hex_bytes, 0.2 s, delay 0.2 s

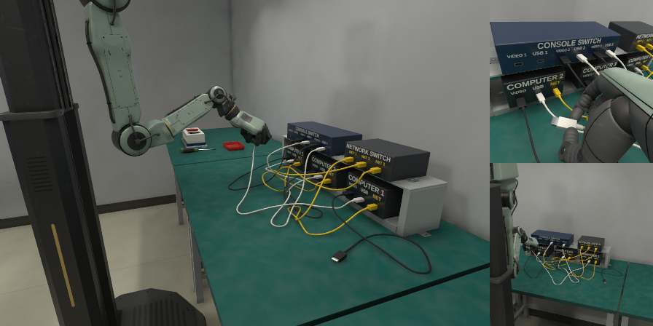R 52 272 1116, 20 90 39, 89 0 -45, 2, tips 22 41 128, 24 70 130, 8 54 76, -13 51 68. Base. Camera 1211, -1 30 95, 100 2 0

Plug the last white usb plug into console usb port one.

8C386A8266E680DA53FFF800800800800800800800800800800800800800800800
